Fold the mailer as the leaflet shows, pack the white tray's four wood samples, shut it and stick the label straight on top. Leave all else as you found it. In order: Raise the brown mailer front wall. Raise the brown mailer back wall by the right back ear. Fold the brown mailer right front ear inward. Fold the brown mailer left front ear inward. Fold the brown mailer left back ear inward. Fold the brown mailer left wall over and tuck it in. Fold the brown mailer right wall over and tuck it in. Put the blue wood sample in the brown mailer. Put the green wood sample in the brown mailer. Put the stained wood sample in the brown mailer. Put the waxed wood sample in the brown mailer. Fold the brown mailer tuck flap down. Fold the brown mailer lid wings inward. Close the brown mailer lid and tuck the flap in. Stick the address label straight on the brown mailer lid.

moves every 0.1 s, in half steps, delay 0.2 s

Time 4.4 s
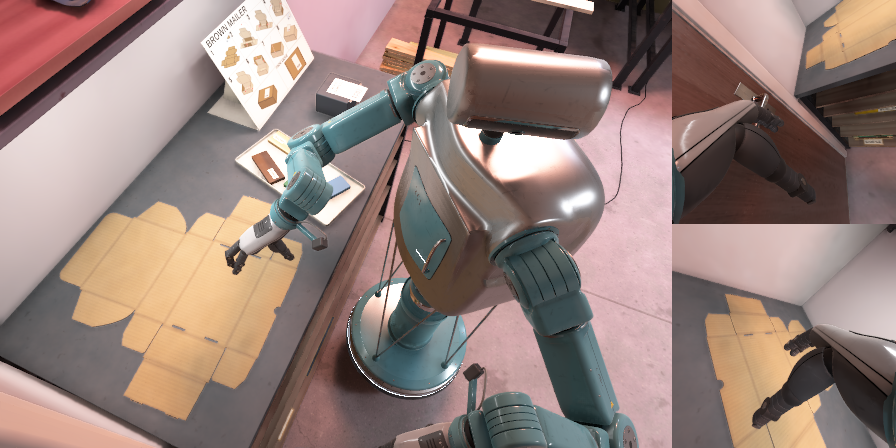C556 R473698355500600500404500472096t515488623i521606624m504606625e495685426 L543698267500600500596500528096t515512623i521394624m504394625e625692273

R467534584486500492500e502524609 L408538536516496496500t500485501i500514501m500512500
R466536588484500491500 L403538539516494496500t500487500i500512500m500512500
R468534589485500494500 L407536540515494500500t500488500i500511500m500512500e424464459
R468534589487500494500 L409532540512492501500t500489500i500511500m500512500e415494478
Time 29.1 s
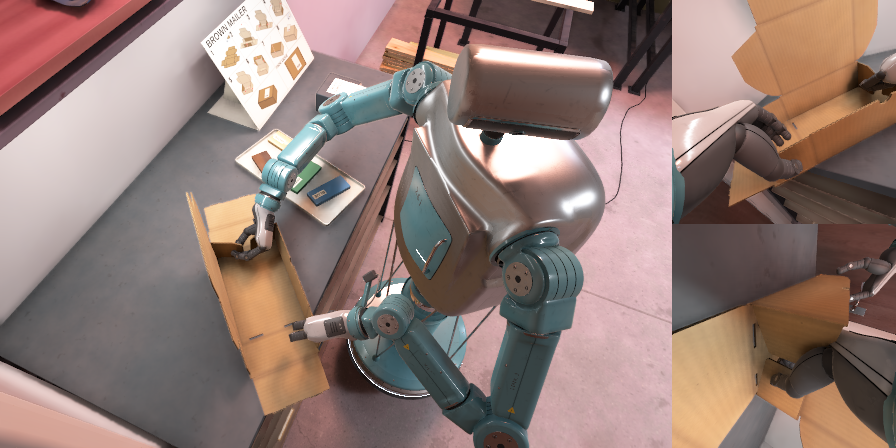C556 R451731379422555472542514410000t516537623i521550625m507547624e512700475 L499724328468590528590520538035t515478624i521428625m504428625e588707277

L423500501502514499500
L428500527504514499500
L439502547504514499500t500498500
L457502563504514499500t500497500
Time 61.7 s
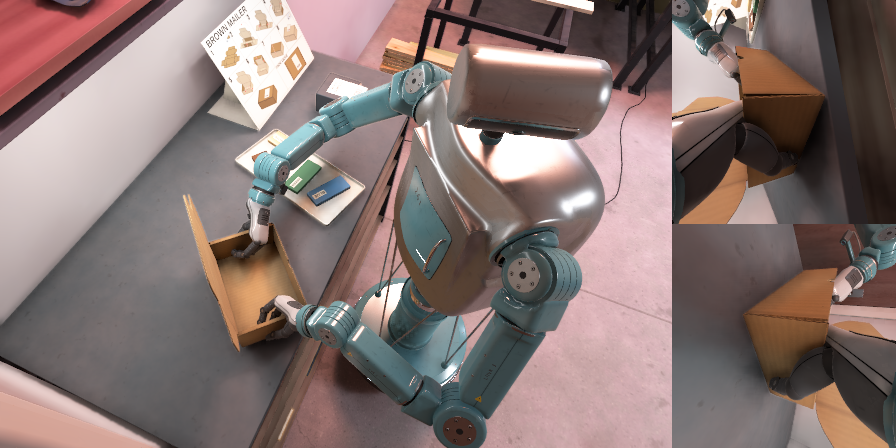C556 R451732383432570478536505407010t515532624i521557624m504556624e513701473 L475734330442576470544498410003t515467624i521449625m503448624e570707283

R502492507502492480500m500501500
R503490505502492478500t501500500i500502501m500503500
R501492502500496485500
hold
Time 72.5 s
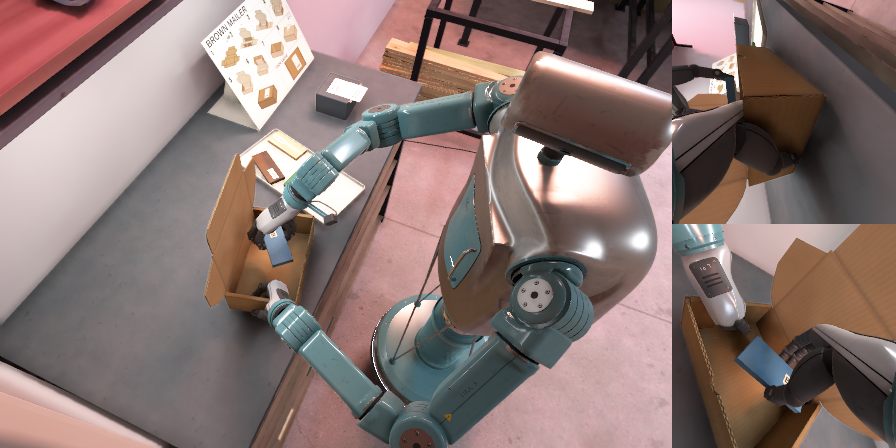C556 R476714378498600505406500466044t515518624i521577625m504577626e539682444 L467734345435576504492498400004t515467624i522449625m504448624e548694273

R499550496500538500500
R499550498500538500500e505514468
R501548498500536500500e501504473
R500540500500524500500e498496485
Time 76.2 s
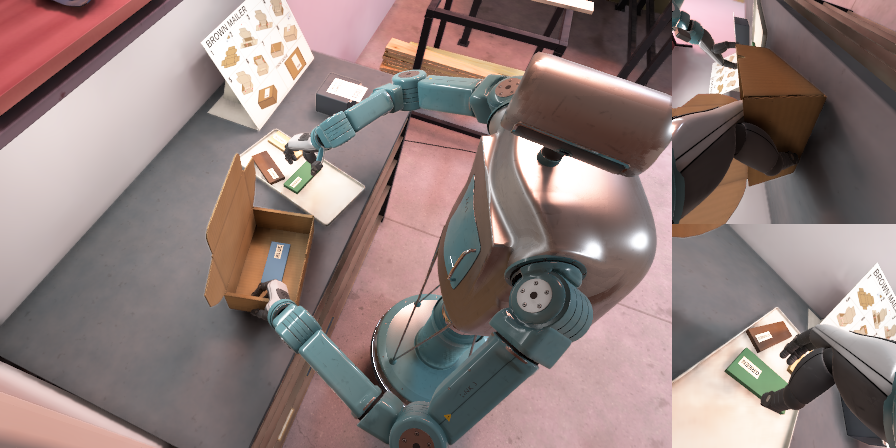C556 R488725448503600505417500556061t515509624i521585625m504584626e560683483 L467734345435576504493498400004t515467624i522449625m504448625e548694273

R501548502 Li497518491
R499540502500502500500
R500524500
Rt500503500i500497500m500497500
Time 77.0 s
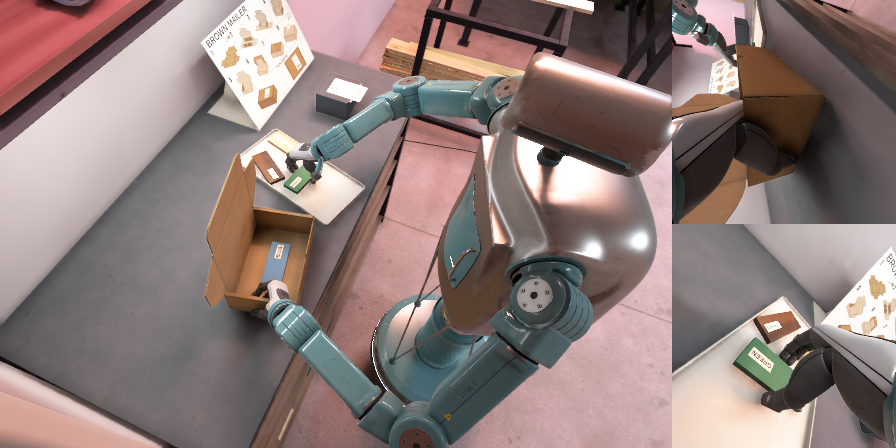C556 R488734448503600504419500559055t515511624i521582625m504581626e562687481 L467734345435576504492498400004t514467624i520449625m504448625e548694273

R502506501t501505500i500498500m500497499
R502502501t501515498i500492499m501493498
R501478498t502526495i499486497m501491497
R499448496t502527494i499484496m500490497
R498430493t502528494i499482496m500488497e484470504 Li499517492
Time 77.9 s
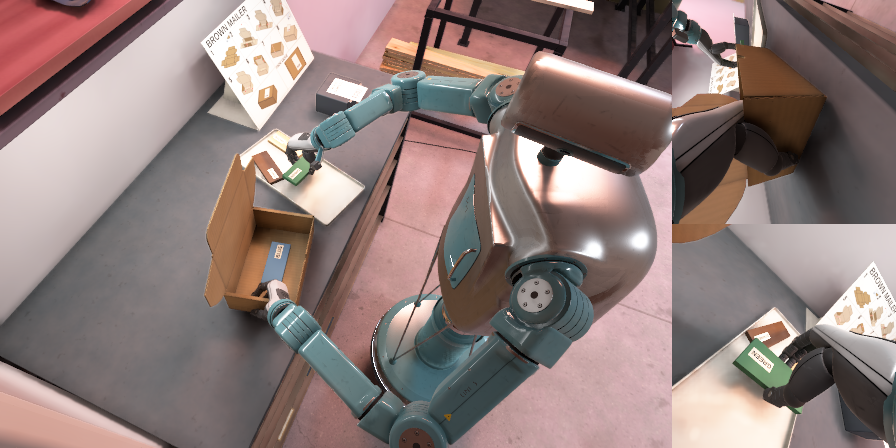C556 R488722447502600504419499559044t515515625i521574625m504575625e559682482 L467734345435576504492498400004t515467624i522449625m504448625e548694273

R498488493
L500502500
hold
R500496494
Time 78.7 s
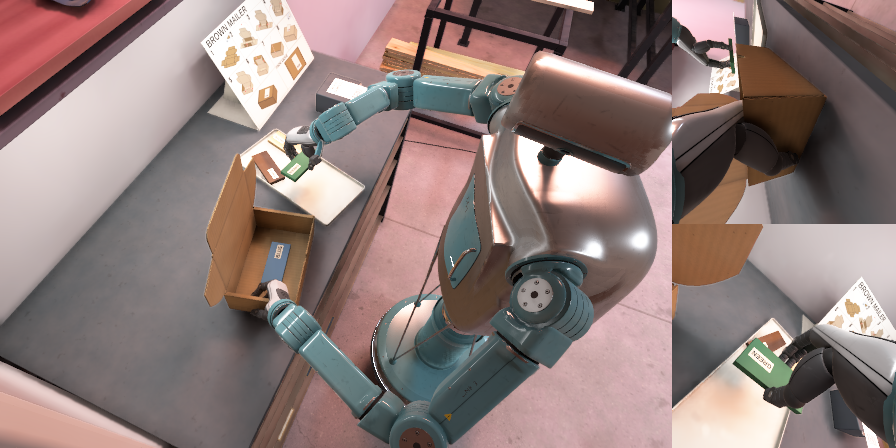C556 R488712440503600504418500557044t515515624i521574625m504575626e554680478 L467734345435576504493498400004t515467624i522449625m504448625e548694273

R486484404500484500500 Li499517492m500505498
R482488403500484500500
R480492403500482500500
R480496403500482500500t501527494i500483496 Li496518491
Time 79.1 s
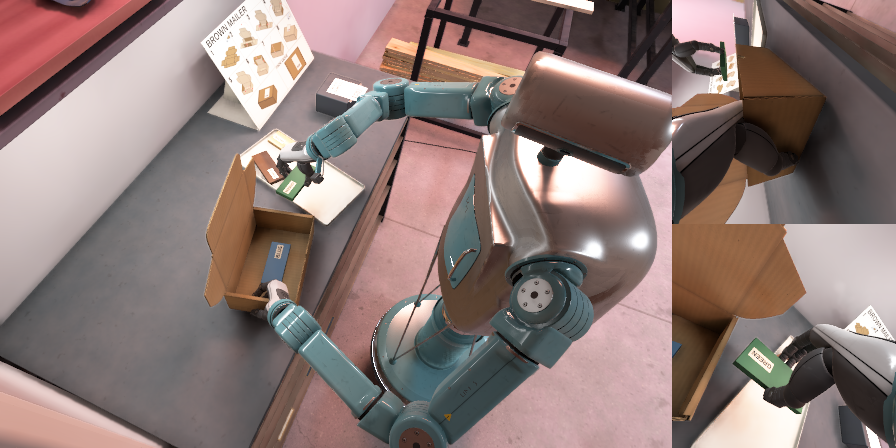C556 R486707420502600505412500547044t515515624i521574625m504575626e545678466 L467734345435576504492498400004t514467624i521449625m505448625e548694273

R480500403498484499500e471478433
R478504404498484499500e473468436
R477512408499484502500e480478434
R478524410499484502500e489494430
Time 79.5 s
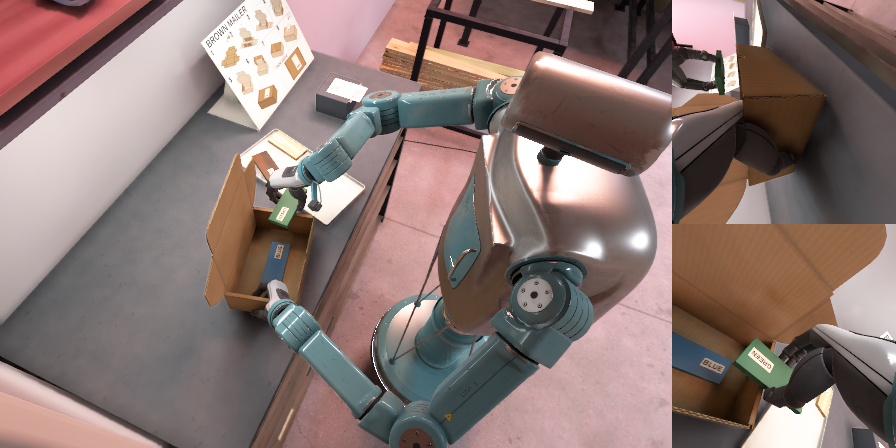C556 R481706399502600505407500536044t515515624i521574625m504575626e538676450 L467734345434575504493498400004t515467624i522449625m505448625e548694273

R480544424500484500500
R484566441500482500500
R490586468498482501500
R496590486498484501500
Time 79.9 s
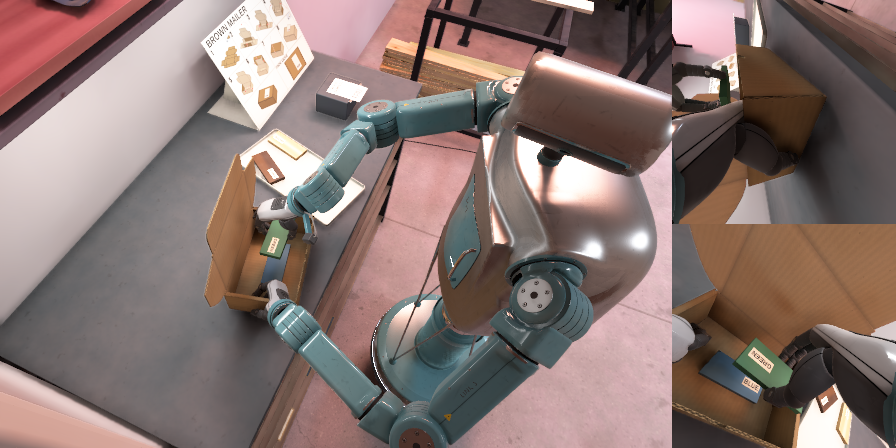C556 R477712380502600506403500524044t515515624i521574625m504575626e535673436 L467734345435576504492498400004t515467624i522449625m505448625e548694273

R498574499
R500546500500496500500t501520496i500488497m500492498
R502524501t500507499i500496499m500497499
R500510500t500499500i500501500m500501500
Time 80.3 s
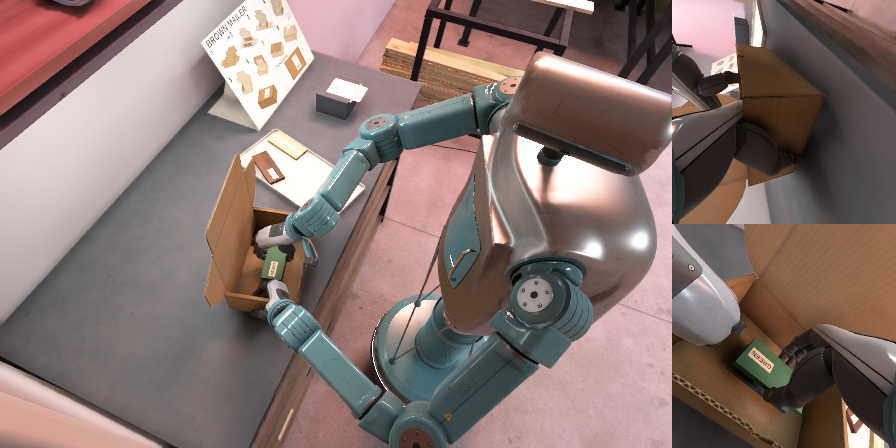C556 R475729375501600505401500514044t515515624i521574625m504575626e538681432 L467734345435576504492498400004t515467624i522449625m505448625e548694273

R499504502t500499500i500501500
Rt500499500i500502500m500502500
Rt500499500i500503500m500503500
Rt500496500i500506500m500506500
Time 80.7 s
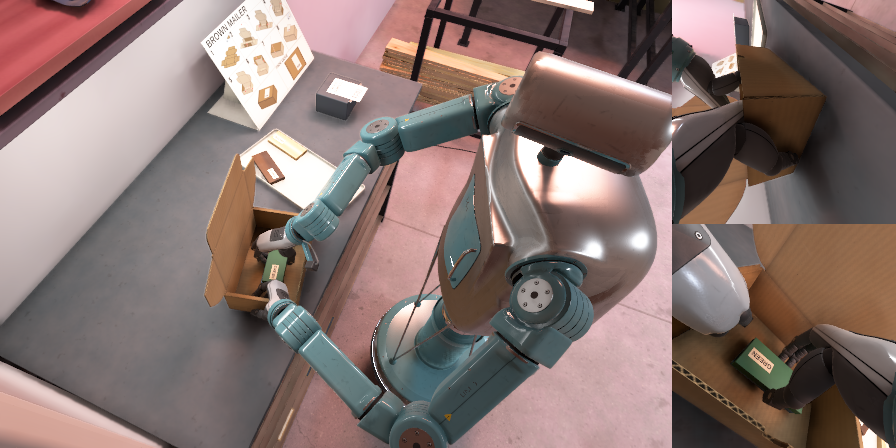C556 R475732375501600506401500513048t515513624i522575625m504576626e539682432 L467734345435576504492498400004t515467624i522449625m505448625e548694273

Rt500495500i500508500m500507500
Rt500497500i500506500
R500494500t501500500i500502500m500502500
R502460507500492500500t500501500e491480523
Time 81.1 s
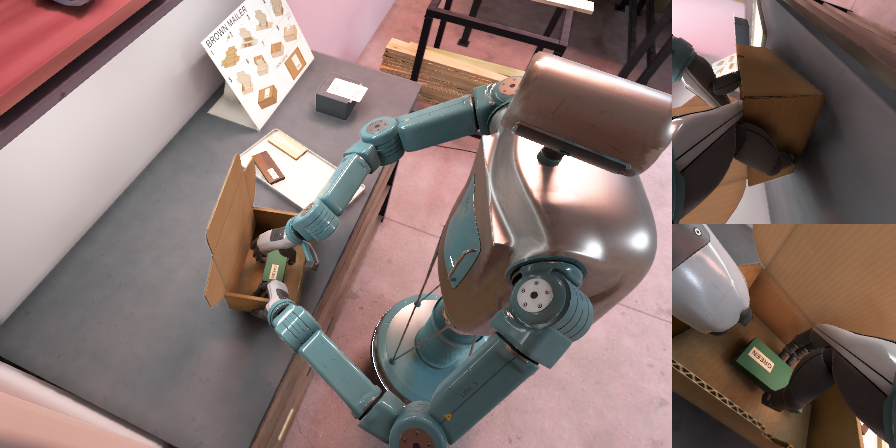C556 R476732376501600505401500513057t515510624i522581625m504582626e539682432 L467734345435576504492498400004t515467624i522449625m505448625e548694273

R504424516500484500500t500501500e486464542
R510414536500482500500e491464562
R516426554500482500500e499472577
R518444574500482500500
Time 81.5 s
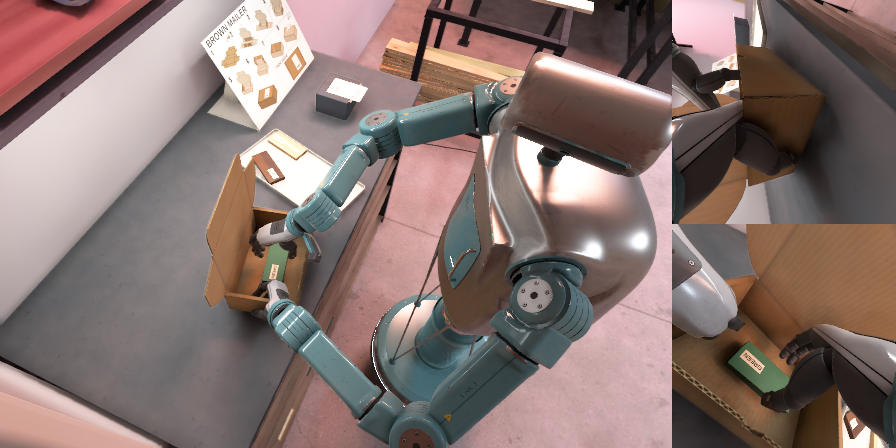C556 R476724377500600505400500508060t515509624i522584625m504584626e537679437 L467734345435576504492498400004t515467624i522449625m505448625e548694273

R519462585501482498500
R519476593501482498500
R516486596500480500500
R514494598501480498500
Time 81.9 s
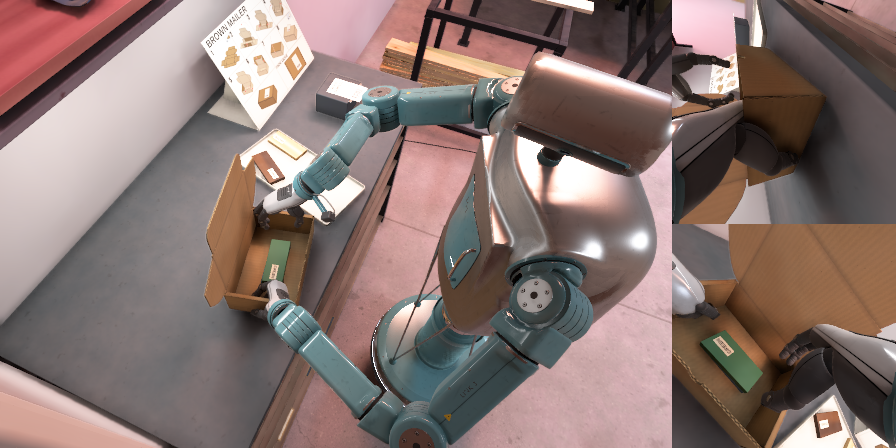C556 R480711392499600505400499494059t515509624i522584625m504584626e539674455 L467734345435576504492498400004t515467624i522449625m505448625e548694273

R509500598501482498500e548488585
R501504598500482500500e551486577
R495508598500482500500e551488569
R488512599499482498500
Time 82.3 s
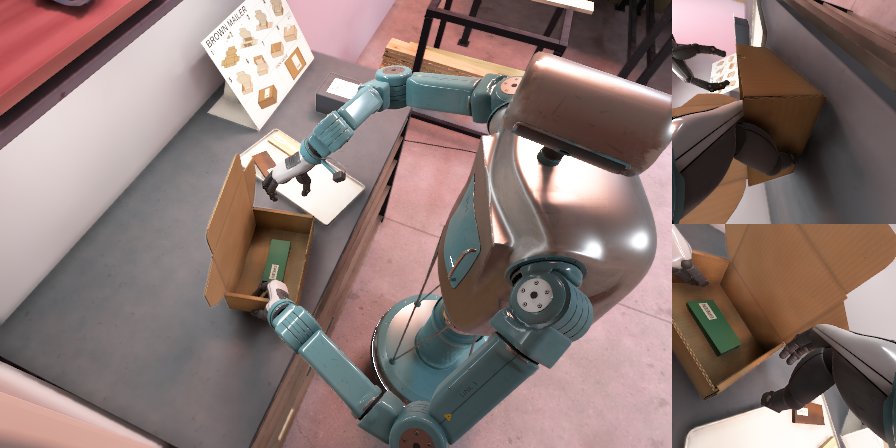C556 R483709413499600505402500480059t515509624i522584625m504584626e548673475 L467734345435576504492498400004t515467624i522449625m505448625e548694273

R481516596499482498500
R473520592500482500500
R464524588502482501500
R452530580502482501500
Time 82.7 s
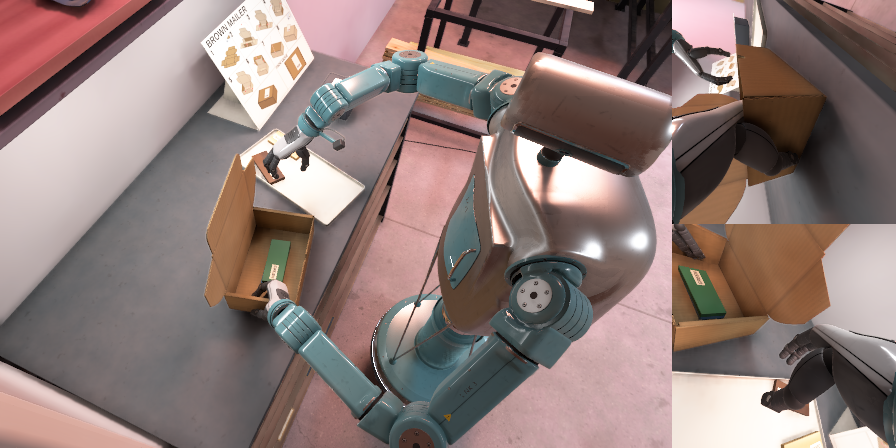C556 R480711434499600504406500467059t515509624i522584625m504584626e558671487 L467734345435576504492498400004t515467624i522449625m505448625e548694273

R442536571500482500500
R438546557500480500500
R438550541501482502500
R460534522501488502500
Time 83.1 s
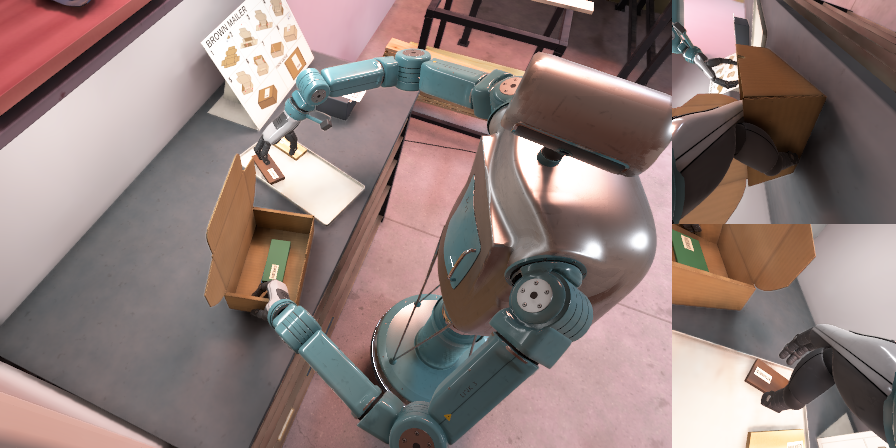C556 R470718451498600504411500454059t515509624i522584625m504584626e558671488 L467734345435576504492498400004t515467624i522449625m505448625e548694273

R485514508502496501500
hold
hold
R495520503
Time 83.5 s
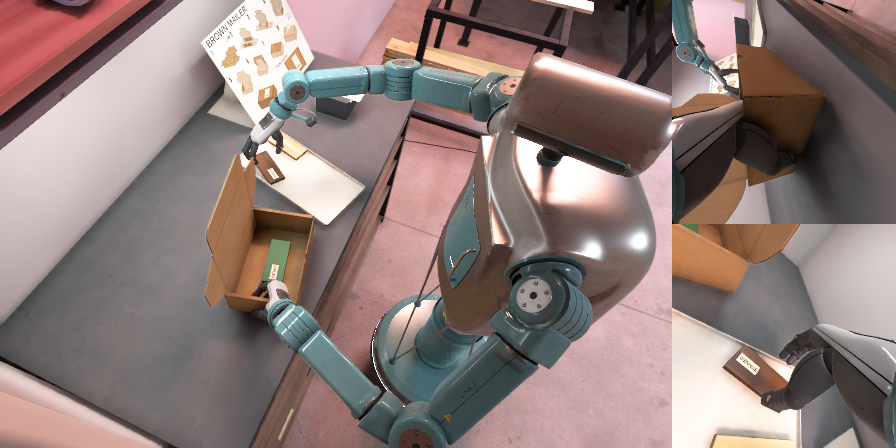C556 R462725456497600504416500447059t515509624i522584625m504584626e552673481 L467734345435576504492498400004t515467624i522449625m505448625e548694273

R490542507
R492548506
R498540501
R500524500
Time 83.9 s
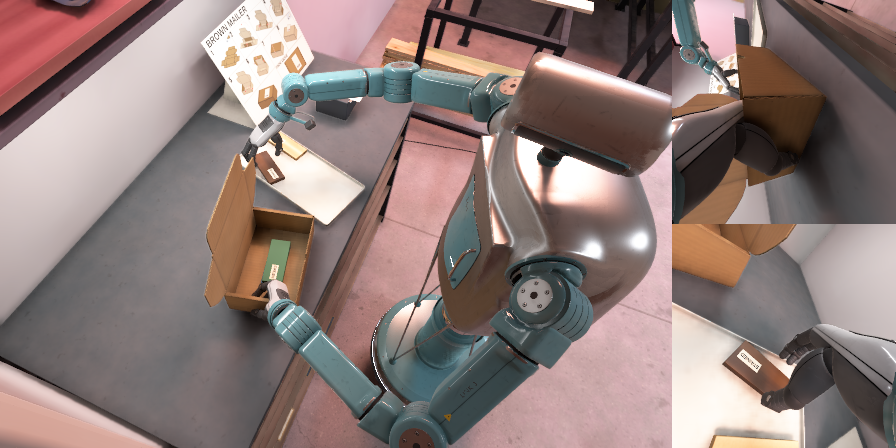C556 R461729457497600504415500447059t515509624i522584625m504584626e552675479 L467734345435576504492498400004t515467624i522449625m505448625e548694273

Rt500503500i500497500m500497500
R500504500t500509500i500492500m500491500
Rt500512500i500488500m500488500
R500506500t500505500i499496500m500498500
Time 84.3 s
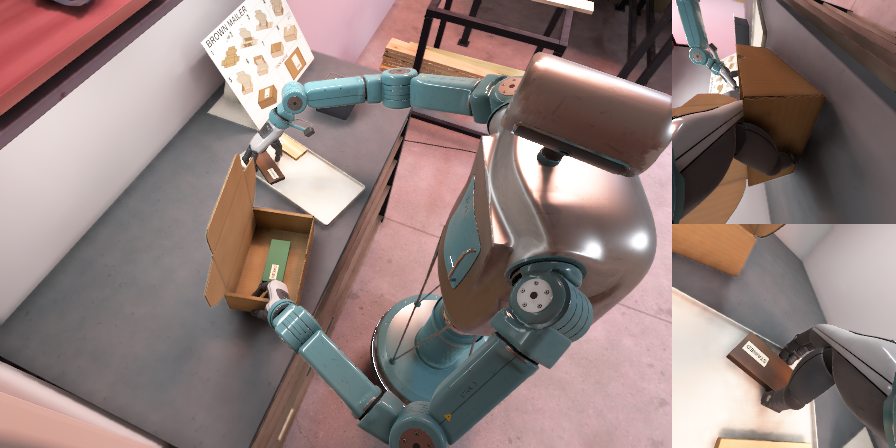C556 R460734457497600504415500447058t515510624i522583625m504583626e551677477 L467734345435576504492498400004t515467624i522449625m505448625e548694273

Rt501514498i499493499m500497498
Rt502524495i499488498m501494498
R500500500t502526494i499486497m501492497
R502476501t503527494i500483497m500489498
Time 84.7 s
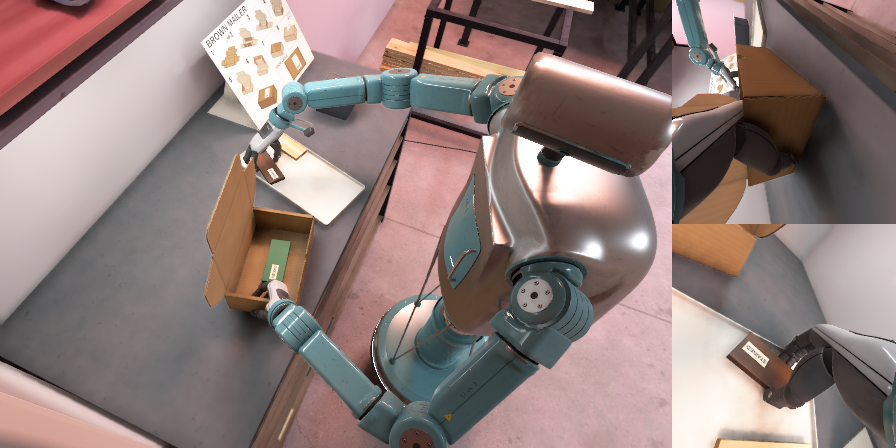C556 R460734457497600504415500447047t515515625i521577625m504577626e551677477 L467734345435576504492498400004t515467624i522449625m505448625e548694273

R502448499t503526494
R504430495e504466522
R507430491e504464522
R513434485
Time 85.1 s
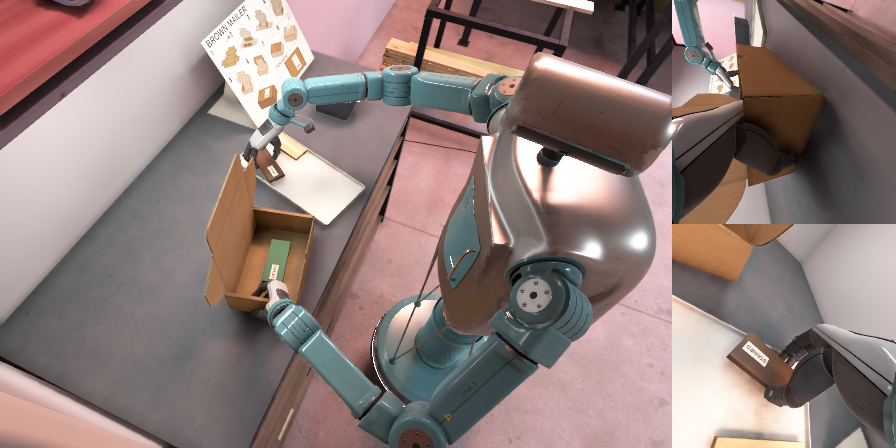C556 R461729457497600505415500447044t515517624i522576625m504577625e552675479 L467734345435576504492498400004t515467624i522449625m505448625e548694273

R516442480
R512464487
R504488495
hold
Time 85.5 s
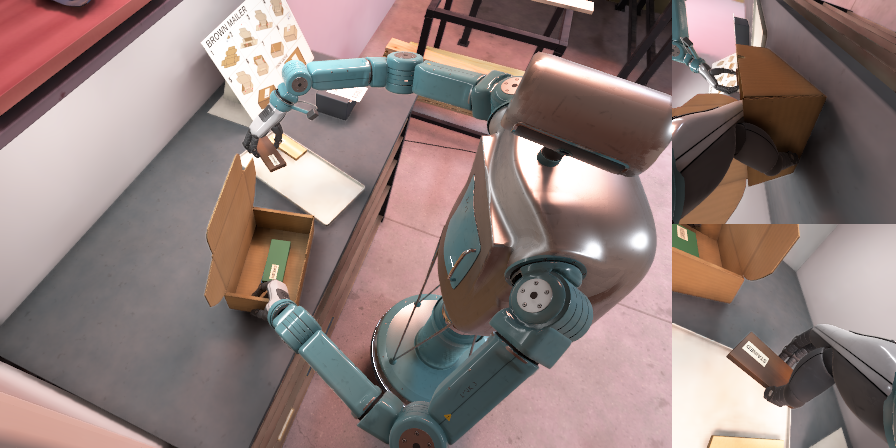C556 R463715454497600505415500447044t515517624i522576625m504577625e553669483 L467734345435576504492498400004t515467624i522449625m505448625e548694273

hold
R529488473500508500500 Lt504473489i498517492m500506497
R557480446500518500500
R568478430500520500500
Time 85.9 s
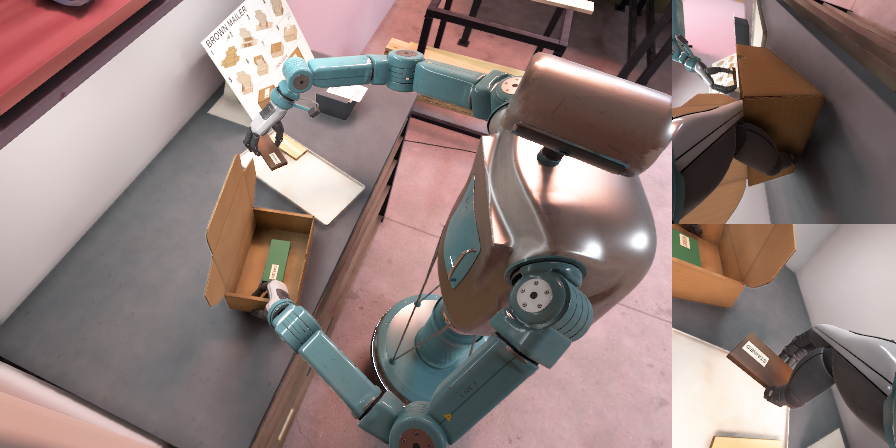C556 R464713454497600505415500447044t515517624i522576625m504577625e553669484 L467734345435576504492498400004t515467624i522449625m505448625e548694273

R559482423498520499500
R546486413498520499500
R535488408499520498500
R523488405499522498500
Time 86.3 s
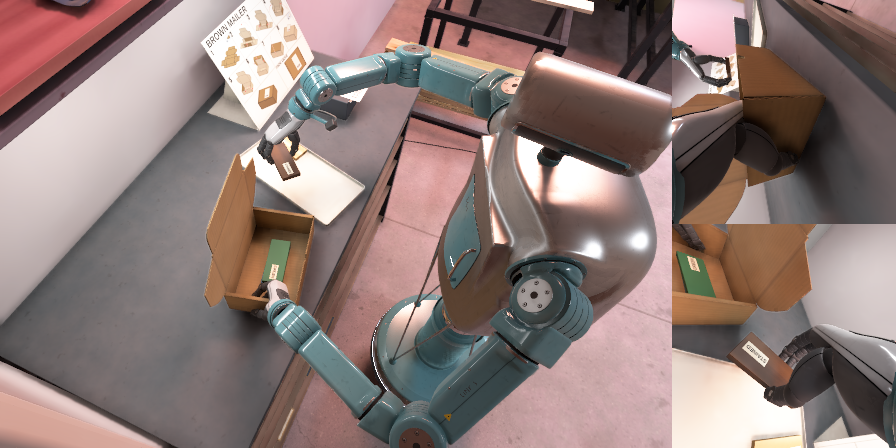C556 R476709440497600505409500459044t515517624i522576625m504577625e559668489 L467734345435576504492498400004t515467624i520449625m505448625e548694273

R514490402500522500500
R506494400500520500500e448502435
R500496400500520500500e446498426
R493496402500520500500
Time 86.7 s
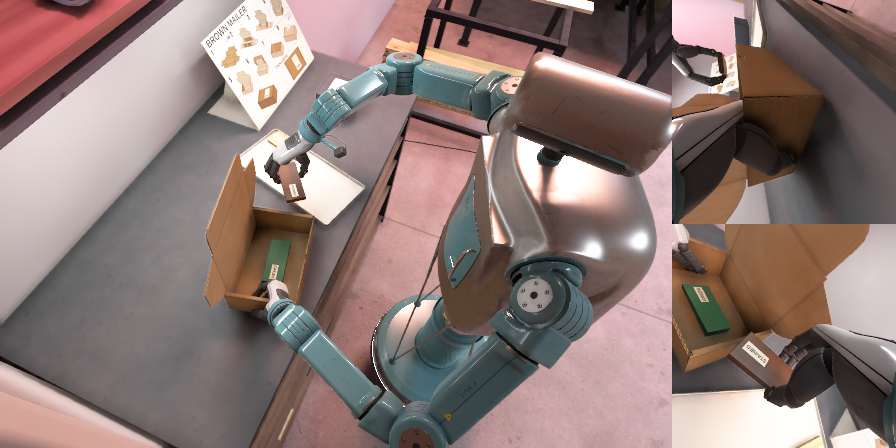C556 R482707420498600505404500474044t515517624i522576625m504577625e551670481 L467734345435576503492498400004t515467624i520449625m505448625e548694273

R487502401500520500500
R482508403500520500500
R480516405500520500500
R479532415500520500500
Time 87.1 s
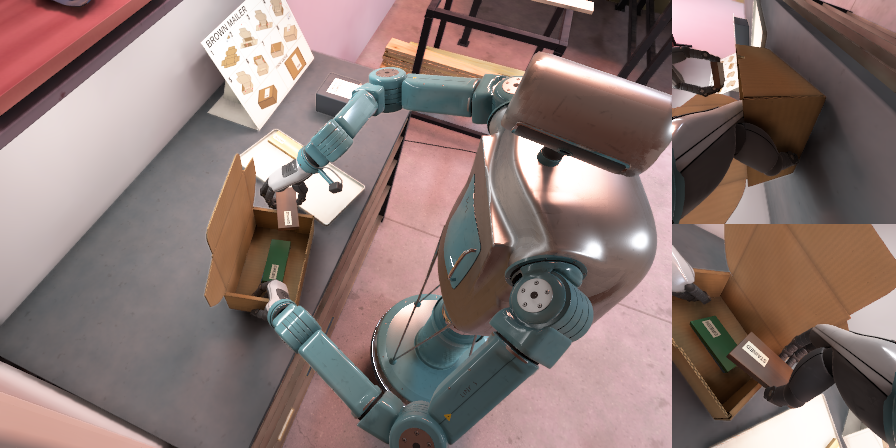C556 R481706399499600505401500488044t515517624i522576625m504577625e540670463 L467734345435576503492498400004t515467624i520449625m505448625e548694273

R479552427499520502500
R486574454499520502500e500526435
R494586477499520502500e508532459
R497572495
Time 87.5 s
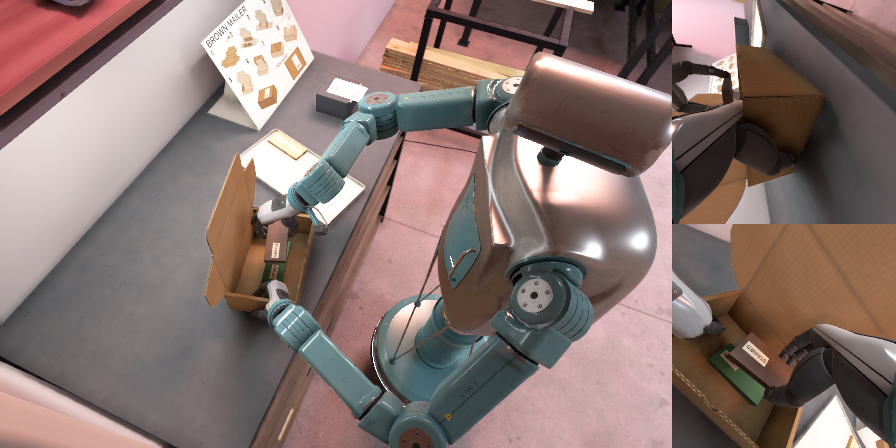C556 R477713380501600506400500504044t515517624i522576625m504577625e535673442 L467734345435576504492498400004t515467624i520449625m505448625e548694273

R500546500500504500500t501520496i499487498m500492498
R500524500t500507499i500496499m500497499
R500510500t500499500i500501500m500501500
Rt500499500i500501500
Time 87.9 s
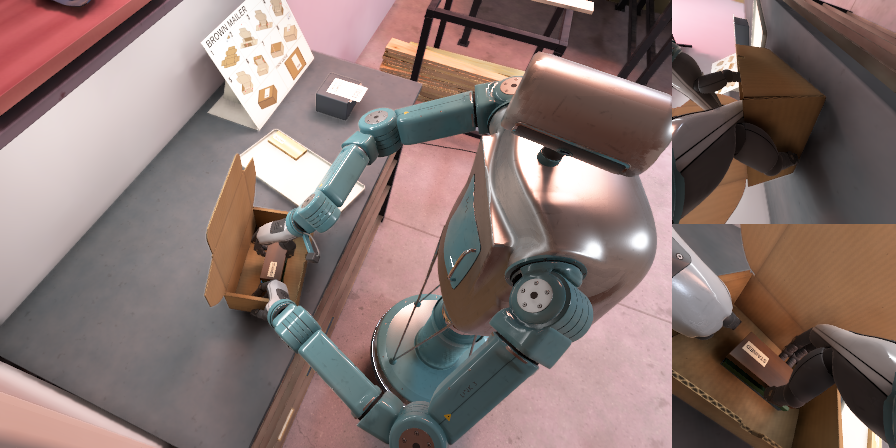C556 R476727378501600506401500513044t515517624i522576625m504577625e537679436 L467734345435576504492498400004t515467624i520449625m505448625e548694273

R499502502t500499500i500502500m500502500
Rt500498500i500502500m500503500
Rt500495500i500506500m500506500
Rt500494500i500506500
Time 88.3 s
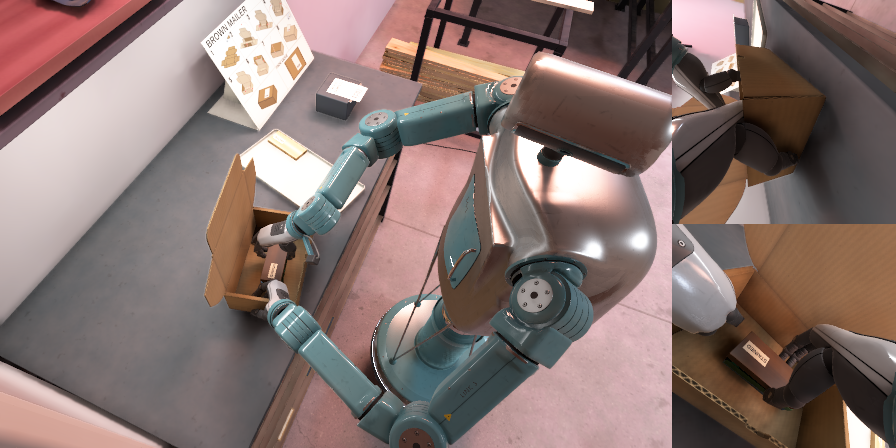C556 R476729377501600506401500513049t515514624i521578625m504579625e537679435 L467734345435576504492498400004t515467624i520449625m505448625e548694273

Rt500496500i500504500
R500496500t501500500i499500500m501500500
R502462509498490499500t500501500i500499500
R504422522498480499500i500499500m500499500
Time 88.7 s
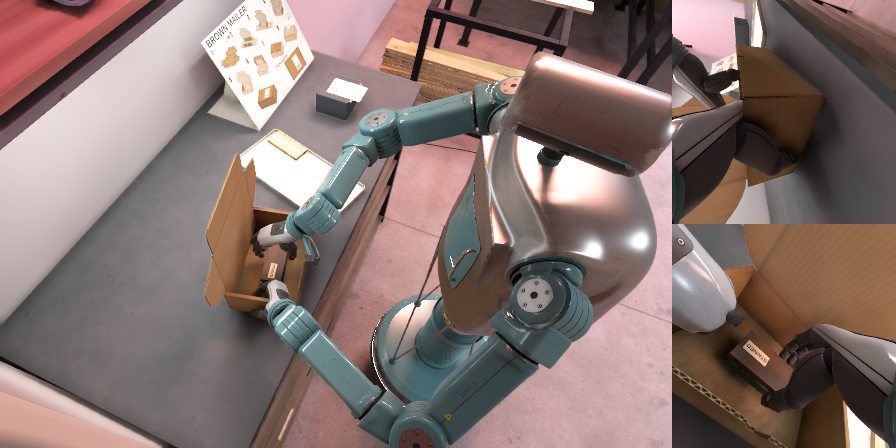C556 R476729378501600506401500513060t515509624i522584625m504584625e537679435 L467734345435576504492498400004t515467624i520449625m505448625e548694273

R509416548500474500500t500501500
R514432573500472500500e507468598
R515454594500472500500e520476610
R514472602500472500500e535484610
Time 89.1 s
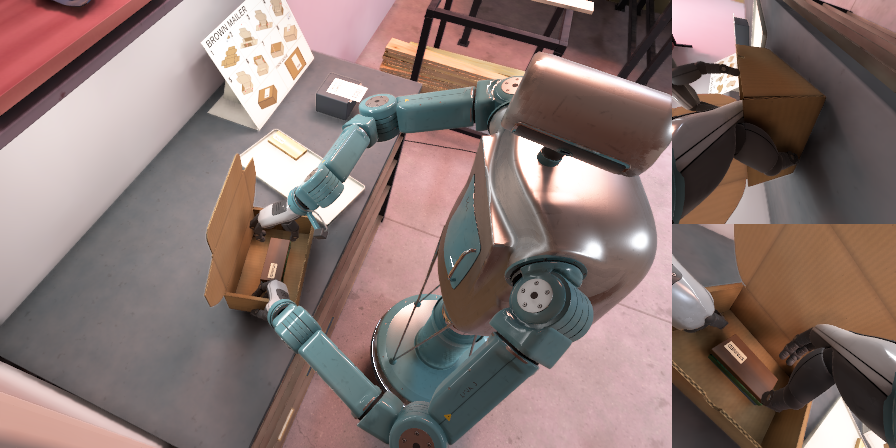C556 R477715385500600505400500498058t515510624i521583625m504583625e536675445 L467734345435576504492498400004t515467624i520449625m505448625e548694273

R511486605500472500500e545490604
R509494607501472498500e551490596
R506500608501472498500e556490587
R502502609500474500500e558490579
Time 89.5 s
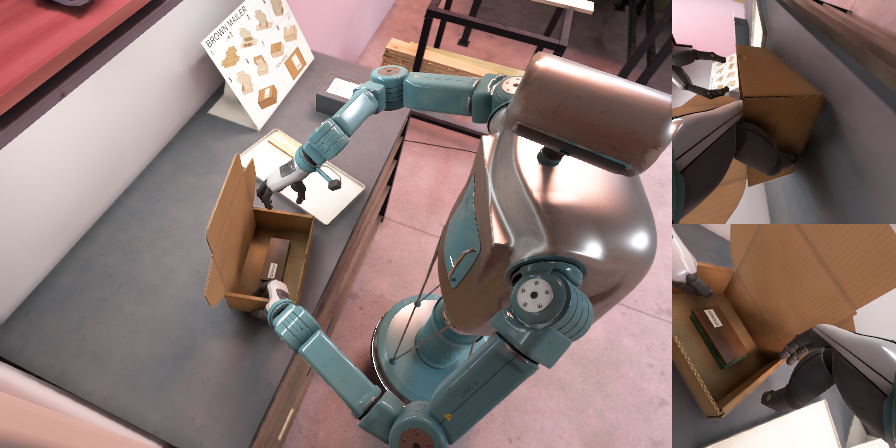C556 R480709407498600505403499477058t515511624i521583625m504583625e543671468 L467734345435576504492498400004t515467624i520449625m505448625e548694273

R502506609500474500500e557490569
R498510608501472498500e554490557 Lt503474489i500516493
R496512607501472498500e547490545
R492514608500472500500e540492534
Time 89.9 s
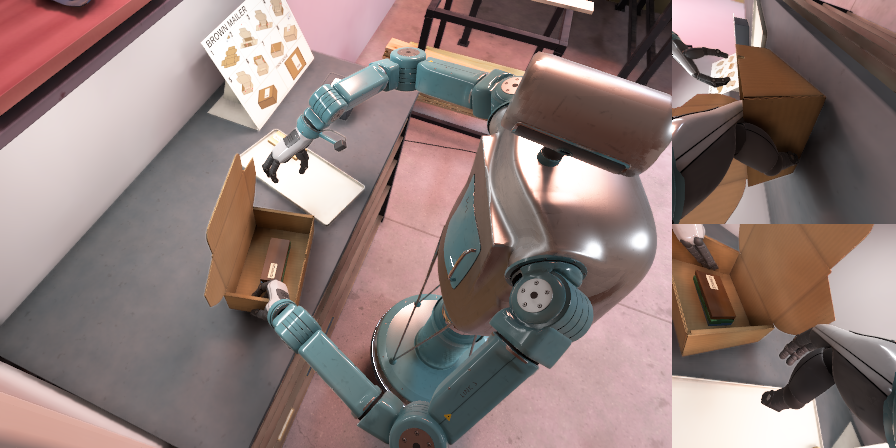C556 R480710430497600505409500458058t515511624i521583625m504583625e555669486 L467734345435576504492498400004t515467624i520449625m505448625e548694273

R490516607500472500500
R489520605500472500500
R485526604502472501500
R481534601502472501500
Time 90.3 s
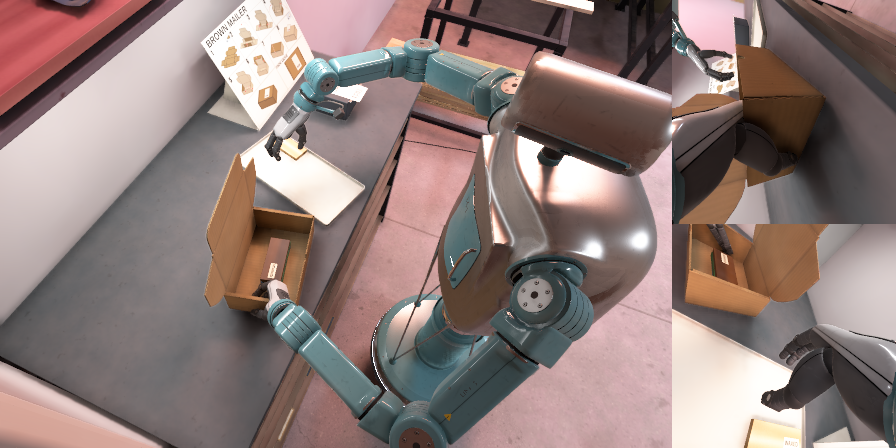C556 R479713453497600504420500441058t515511624i521583625m504583625e564667493 L467734345435576504492498400004t514467624i517449625m505448625e548694273

R478546591502472501500 Li503517492
R477554579502474501500
R486542548502482501500
hold
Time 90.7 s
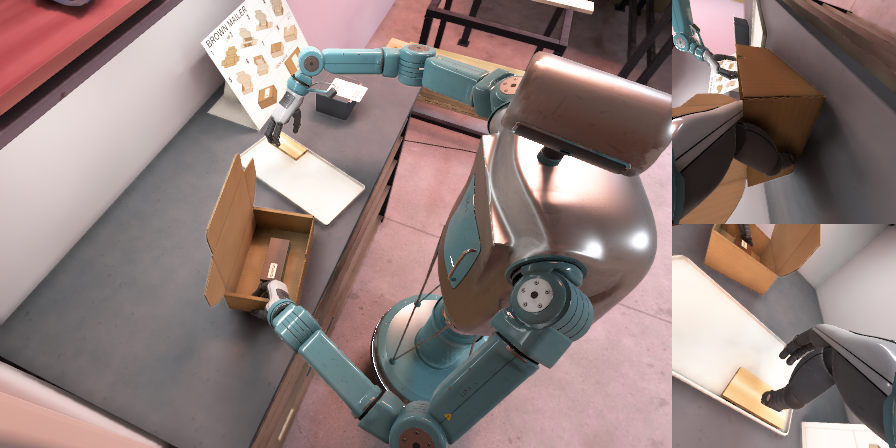C556 R474721473496600503433500426058t515511624i521583625m504583625e562669491 L467734345435576503492498400004t514467624i518449625m505448625e548694273

R499502504
hold
hold
R499518496
